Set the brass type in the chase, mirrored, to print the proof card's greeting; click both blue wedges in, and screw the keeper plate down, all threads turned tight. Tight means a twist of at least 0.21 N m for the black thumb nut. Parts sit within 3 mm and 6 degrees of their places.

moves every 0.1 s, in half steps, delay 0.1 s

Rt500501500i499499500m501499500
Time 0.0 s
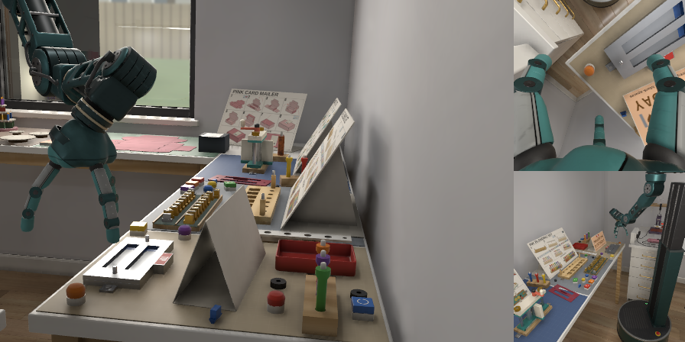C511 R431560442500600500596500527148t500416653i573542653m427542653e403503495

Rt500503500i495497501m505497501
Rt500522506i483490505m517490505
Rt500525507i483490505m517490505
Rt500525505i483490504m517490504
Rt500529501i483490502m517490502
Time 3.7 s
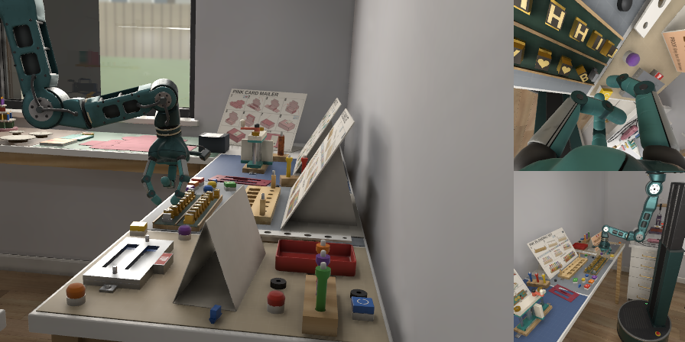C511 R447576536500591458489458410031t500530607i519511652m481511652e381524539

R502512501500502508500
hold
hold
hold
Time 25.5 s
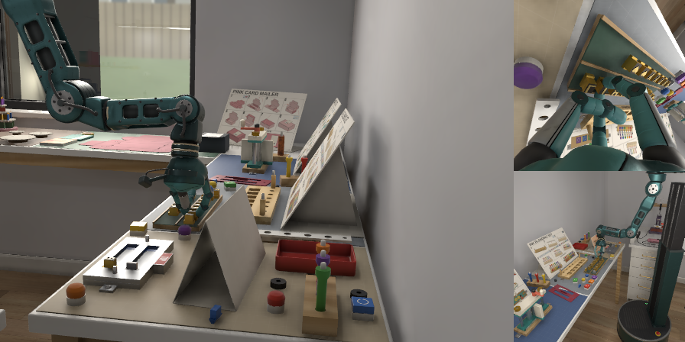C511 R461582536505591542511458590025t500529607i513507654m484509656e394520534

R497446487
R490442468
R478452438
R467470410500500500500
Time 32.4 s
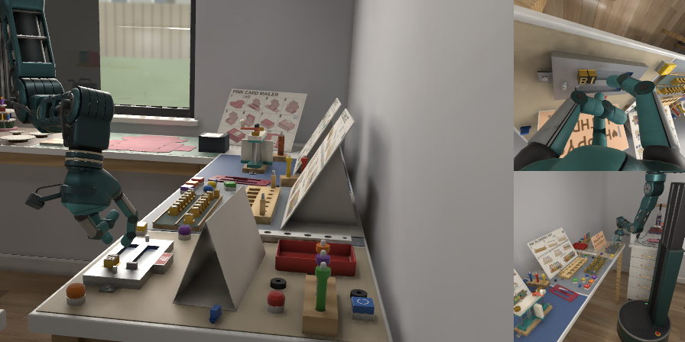C511 R435576470525591533539459583032t500530607i519511652m481511653e383521517

R516494633501590490500
R517496635502592484500
R516496631507590481500
R516496625512584480500
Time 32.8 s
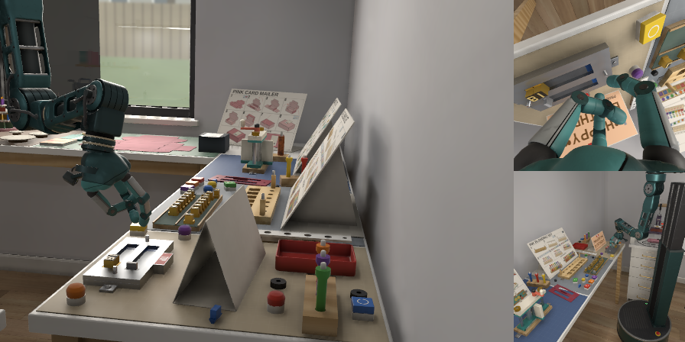C511 R440574496547588510576454545032t500530607i519511652m481511653e369525534

R517498621517580484500
R519498619520578487500
R519498621524578490500
R519498621524576494500
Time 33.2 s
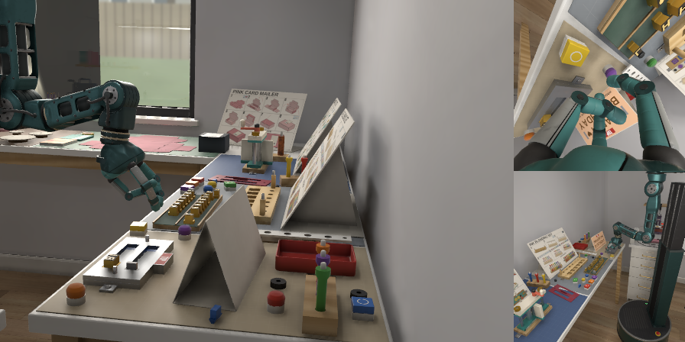C511 R443573520556582488582443493032t500529607i519511652m481511653e361526538

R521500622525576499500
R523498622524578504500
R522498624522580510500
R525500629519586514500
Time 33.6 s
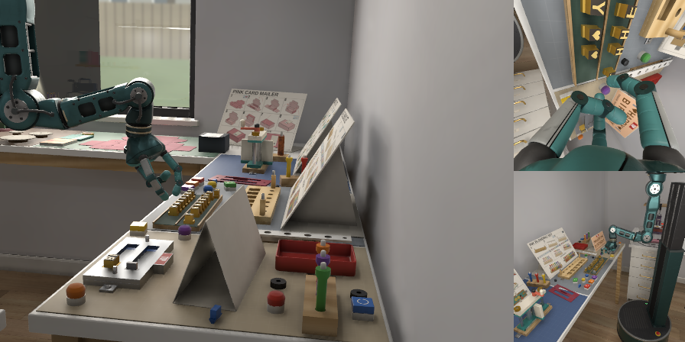C511 R447572544544585471563448443032t500530607i519511652m481511653e371525539

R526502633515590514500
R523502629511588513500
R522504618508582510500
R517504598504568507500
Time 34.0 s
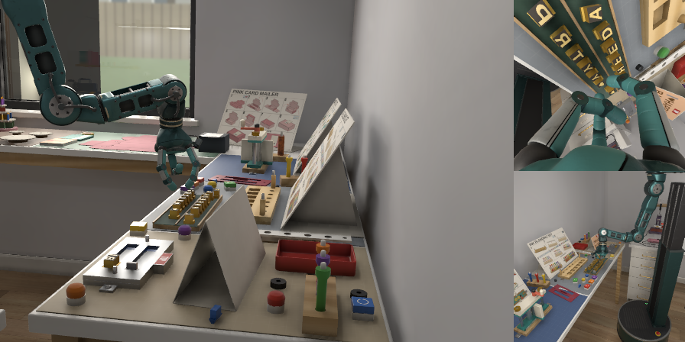C511 R451573569514590459521457412032t500530607i519511652m481511653e389521551

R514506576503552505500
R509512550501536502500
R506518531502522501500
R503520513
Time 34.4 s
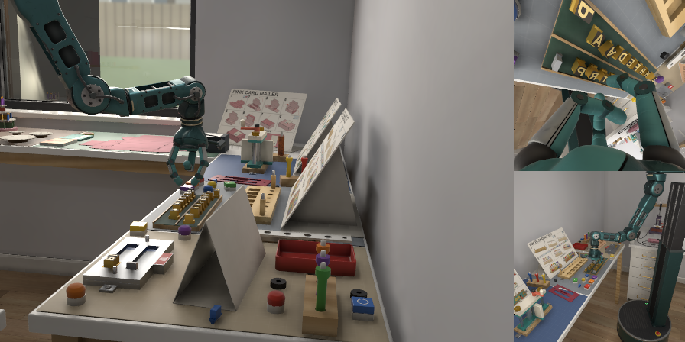C511 R453575583496590457492457410032t500530607i519511652m481511653e397516558

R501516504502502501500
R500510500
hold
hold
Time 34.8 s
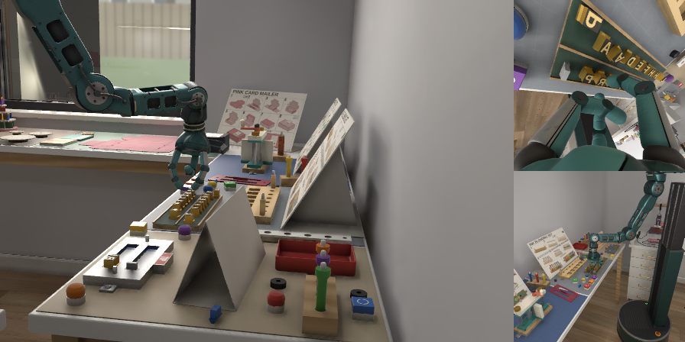C511 R453578584495591458490458410032t500530607i519511652m481511653e398516558

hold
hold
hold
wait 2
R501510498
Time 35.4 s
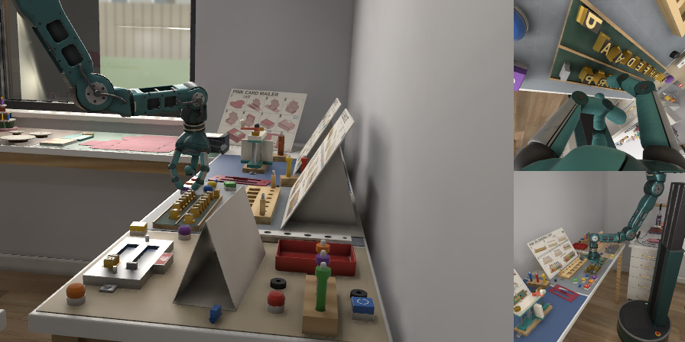C511 R453578584495591458490458410032t500530607i519511652m481511653e398516558

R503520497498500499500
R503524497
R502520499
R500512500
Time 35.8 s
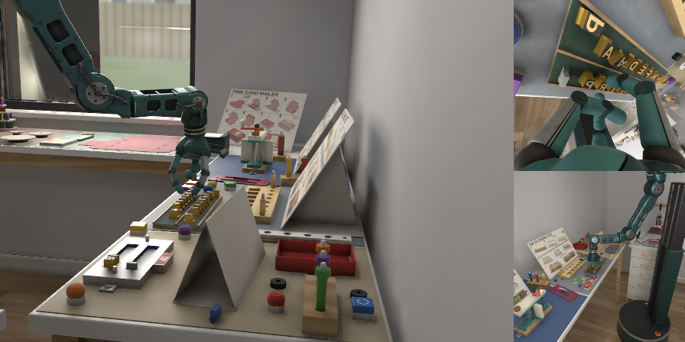C511 R454581584495590457490457410032t500530607i519511652m481511653e398516558

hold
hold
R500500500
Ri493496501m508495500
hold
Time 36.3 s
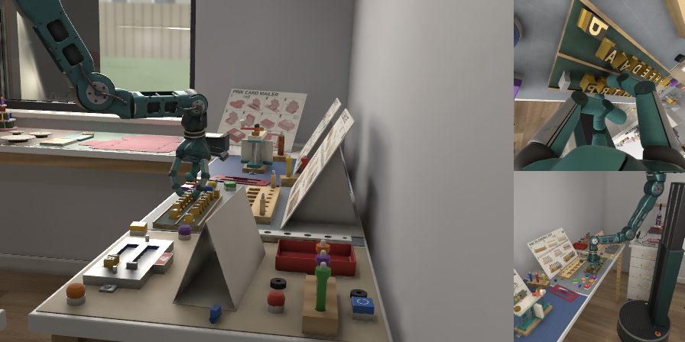C511 R454582584495590458489457410031t500530607i518510653m482510653e398516559

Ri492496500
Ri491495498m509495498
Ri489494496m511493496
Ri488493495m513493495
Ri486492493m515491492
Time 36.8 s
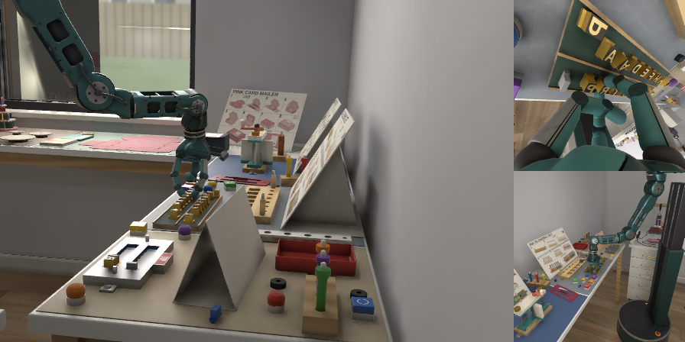C511 R454582584495590458489457410025t500530607i515509655m486508655e398516559

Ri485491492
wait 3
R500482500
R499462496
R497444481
